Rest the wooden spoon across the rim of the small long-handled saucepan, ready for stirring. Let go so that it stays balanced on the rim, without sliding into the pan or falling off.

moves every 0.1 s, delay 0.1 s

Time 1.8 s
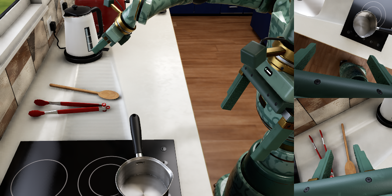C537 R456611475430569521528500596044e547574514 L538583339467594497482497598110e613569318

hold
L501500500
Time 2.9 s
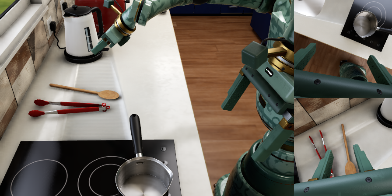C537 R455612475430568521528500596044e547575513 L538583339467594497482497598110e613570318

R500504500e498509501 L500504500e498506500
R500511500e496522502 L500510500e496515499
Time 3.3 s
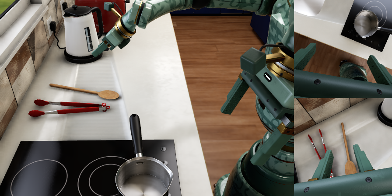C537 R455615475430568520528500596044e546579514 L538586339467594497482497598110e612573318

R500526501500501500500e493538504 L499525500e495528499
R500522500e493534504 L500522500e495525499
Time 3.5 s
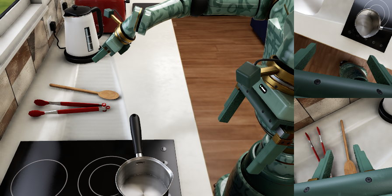C537 R455621475430568521528500596044e545587515 L538592339467594497482497598110e612578317

R500522500500500500500e493533504 L500522500500500499500e495525499
R500522500e493533504 L501521501e495525499
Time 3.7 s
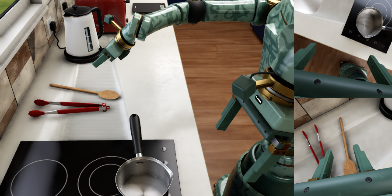C537 R455626475430568521529500596044e543594516 L537597338467594497481497598110e611584317

R500521500e493532504 L500521501e496525499
R500520501e493533504 L500521500e496526499
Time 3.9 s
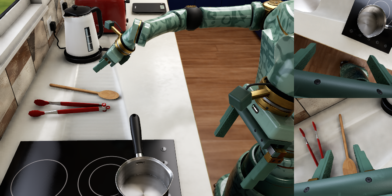C537 R455631475430569521528500596044e542601517 L537602339468595497482497598110e610589317

R500520501e493533503 L501520500e496526499
R501520500e493532502 L501520500e496525499
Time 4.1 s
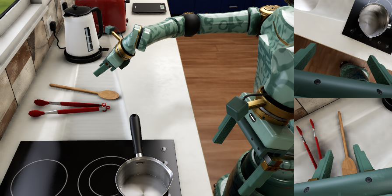C537 R455636475430569521528500596044e540608518 L537606339468595497482497598110e609595316

R501520500e493533502 L501520500e497524499
R501519500e493534501 L501520500e496525499
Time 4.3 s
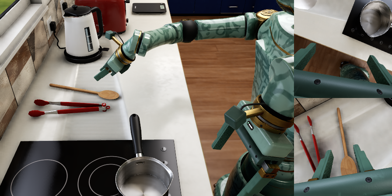C537 R455640475430569521528500596044e539615518 L537610339468595497482497598110e608600316

R501519500e493536500 L501520501e496525499
R501518500e494538499 L501520500e496525499
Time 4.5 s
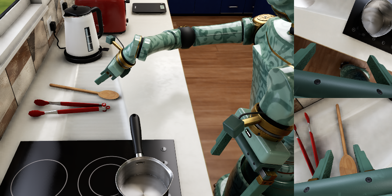C537 R455644475430569521528500596044e537622519 L537615339468595497482497598110e607605316

R501515500e494538497 L502516500500500501500e495524499
R501509501e495534495 L502511500e494520499
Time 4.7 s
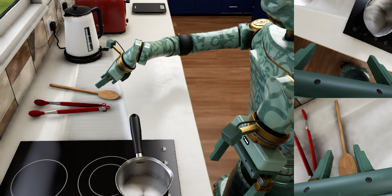C537 R455647475430569520528500596044e536630519 L538618339468595497481497598110e607610316

Re499524493 L502504500e496511500
R502499501500501501500
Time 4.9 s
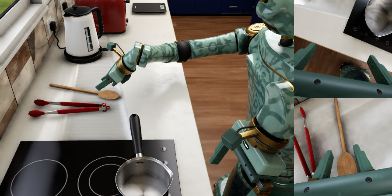C537 R455650475430569520528500596044e535638518 L538621338467594497482497598110e606615316

R502498500
hold
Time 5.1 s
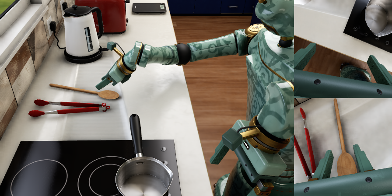C537 R455649475430568521528500596044e535641517 L538620339467594497482497598110e605616316

hold
R492509502
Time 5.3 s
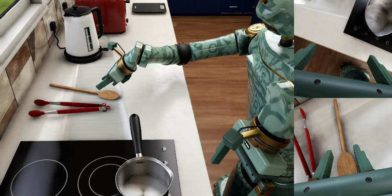C537 R455649475430568521529500596044e535640516 L538621338467594497482497598110e605616316

R483517503
R478522504
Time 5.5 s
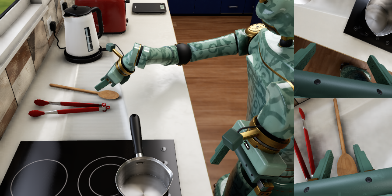C537 R453652476430568521529500596044e535640516 L538621338467594497482497598110e605616316

R478522505500499500500
R483517505
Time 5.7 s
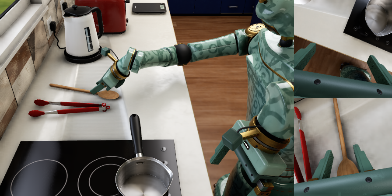C537 R448656476430568521529500596044e535640515 L538621338467594497482497598110e605616316

R489511504 L501499501
hold
